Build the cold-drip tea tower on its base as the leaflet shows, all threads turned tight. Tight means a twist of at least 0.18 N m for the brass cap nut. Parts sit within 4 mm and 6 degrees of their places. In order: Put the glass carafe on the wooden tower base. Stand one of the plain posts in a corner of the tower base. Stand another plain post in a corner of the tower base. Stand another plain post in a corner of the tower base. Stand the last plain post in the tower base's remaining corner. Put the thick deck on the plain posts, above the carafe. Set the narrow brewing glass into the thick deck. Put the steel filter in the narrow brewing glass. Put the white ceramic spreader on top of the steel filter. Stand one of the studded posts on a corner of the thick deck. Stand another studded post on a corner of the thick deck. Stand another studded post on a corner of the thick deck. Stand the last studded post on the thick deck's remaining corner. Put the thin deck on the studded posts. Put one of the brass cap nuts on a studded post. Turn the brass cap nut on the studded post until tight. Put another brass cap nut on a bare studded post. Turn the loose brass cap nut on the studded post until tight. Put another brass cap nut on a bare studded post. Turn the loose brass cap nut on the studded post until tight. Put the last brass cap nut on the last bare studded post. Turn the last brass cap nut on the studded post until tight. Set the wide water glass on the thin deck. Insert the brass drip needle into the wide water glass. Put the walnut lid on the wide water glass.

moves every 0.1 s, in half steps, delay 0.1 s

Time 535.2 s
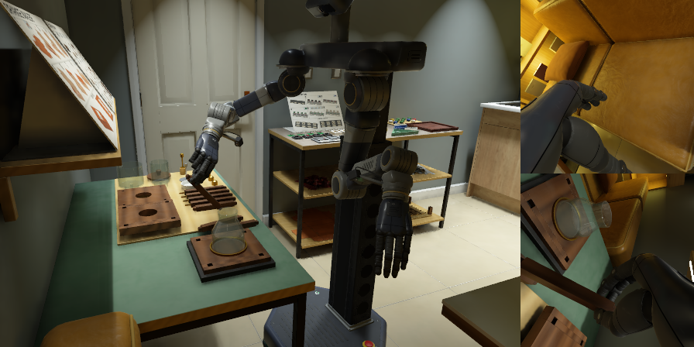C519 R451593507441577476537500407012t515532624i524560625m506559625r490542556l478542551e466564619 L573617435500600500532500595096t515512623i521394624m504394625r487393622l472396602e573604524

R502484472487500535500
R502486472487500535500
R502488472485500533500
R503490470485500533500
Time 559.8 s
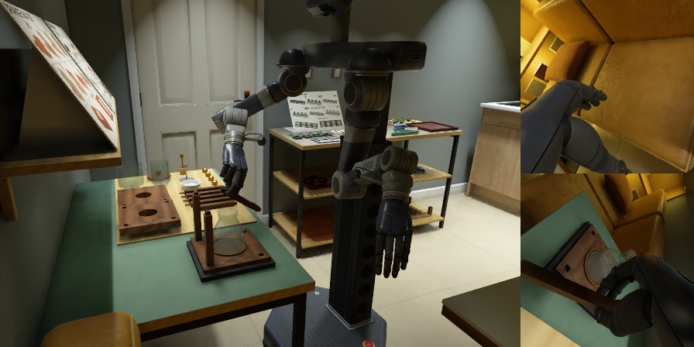C519 R478601506461591485540501408012t515533624i524560625m506561625r489543556l478542551e467567611 L573617434500600500532500595096t515512623i521394624m504394625r487393622l472396602e573603524

R524472504485502535500e508514497
R524474504485502535500
R524476504485502535500
R524478504487500535500
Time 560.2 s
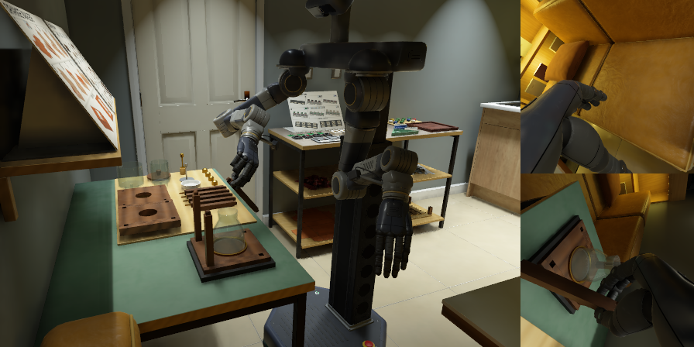C519 R482595507439576475538501408012t515533624i524560625m506561625r489543556l478542551e468570611 L573617435500600500532500595096t515512623i521394624m504394625r487393622l472396602e573604524

R522480504487500535500
R520482502485502535500
R522486502485502535500
R524488500485502535500
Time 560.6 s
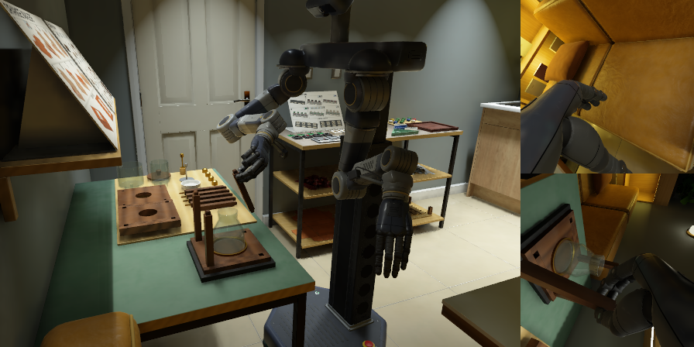C519 R486590507422554469537501407012t515533624i524560625m506561625r489543556l478542551e472575609 L573617434500600500532500595096t515512623i521394624m504394625r487393622l472396602e573604524

R525488492485502535500
R528488478485502535500
R537490449487500529500e520514430
R543494422492500523500e527510404
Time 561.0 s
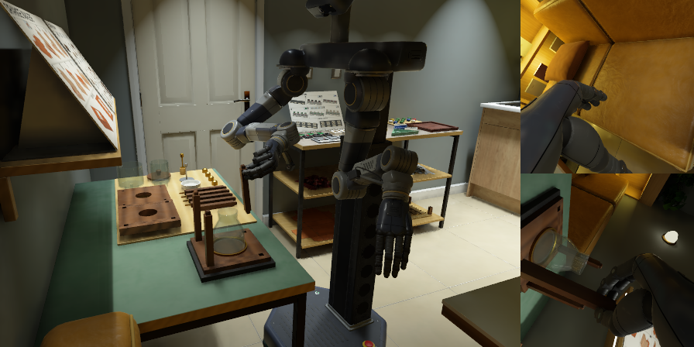C519 R492587503411529465536500407012t515533624i524560625m506561625r489543556l478542551e476581604 L573617435500600500532500595096t515512623i521394624m504394625r487393622l472396602e573604524

R542496407495500514500e533506397
R541498401e535496399
R539498401e535484403
R535500405e536478411
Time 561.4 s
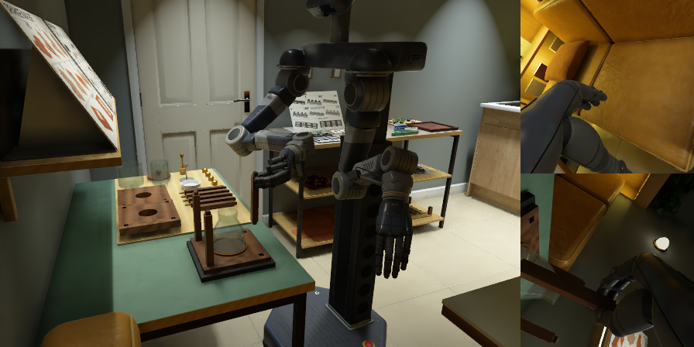C519 R501586479409521465536500407012t515533624i524560625m506561625r489543556l478542551e485580576 L573617434500600500532500595096t515512623i521394624m504394625r487393622l472396602e573604524

R524514416e532480431
R512526431t503520493i497489496e527484450
R502530452
R497528470
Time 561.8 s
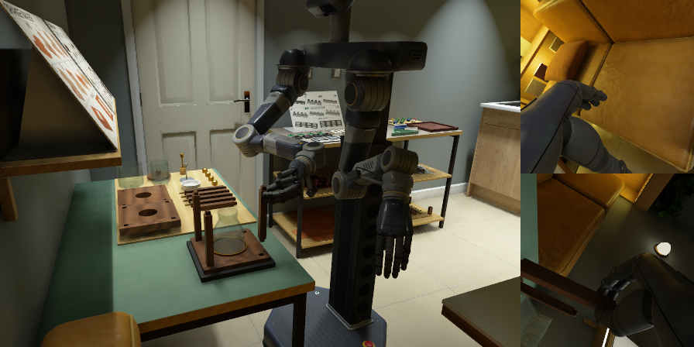C519 R505590464409520465536500407012t516533624i523561625m506561625r489543556l478542551e490578565 L573617434500600500532500595096t515512623i521394624m504394625r487393622l472396602e573604524

R495516488
hold
R500498502
hold
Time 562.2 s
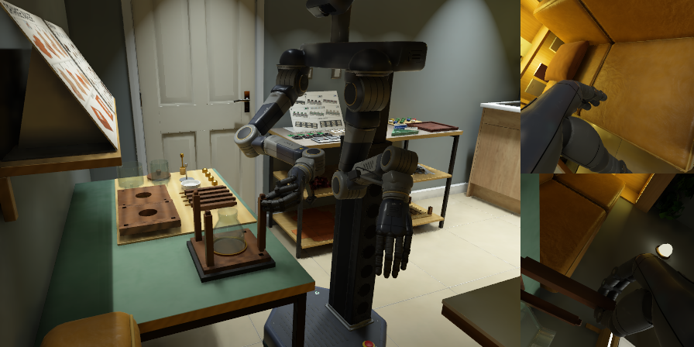C519 R504593461409521464536500407012t516533624i523561625m506561625r489543556l478542551e492577563 L573617434500600500532500595096t515512623i521394624m504394625r487393622l472396602e573604524

R500500502
R498506504502498498500
R497514506504496498500
R499514506
R500512504
